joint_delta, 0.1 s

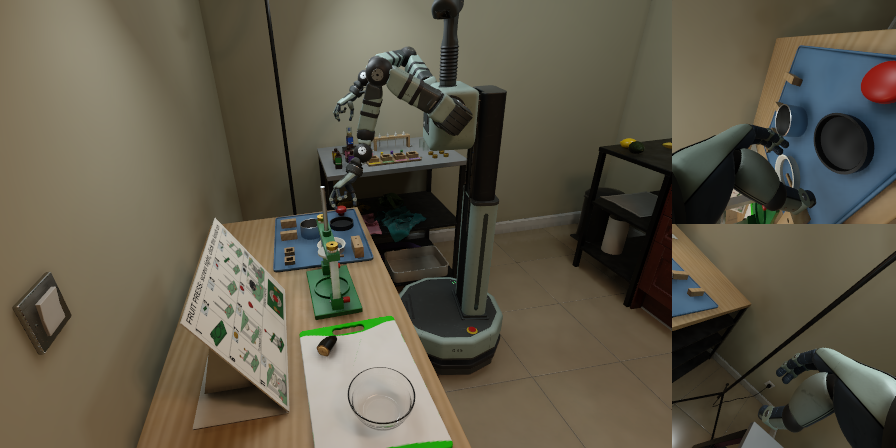R joints 158 57 41 126 52 -3 -32, 466 -236 1153, 6 10 -99, 98 16 7, 40, tips 12 13 104, 20 66 105, 6 66 105, -8 34 55. L joints 128 -4 11 121 40 17 20, 461 271 943, -13 37 -92, -96 -27 2, 60, tips 13 -3 104, 20 -76 106, 5 -75 105, -8 -34 56. Torso joints 796. Base. Camera 382 1584 1529, 8 -89 -45, -100 -5 -7

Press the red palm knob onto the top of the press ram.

R500500500500500500500499t500500500i500500500m500501500r500500500 L489489554486497503594501t500500500i500500500m500500500r500500500
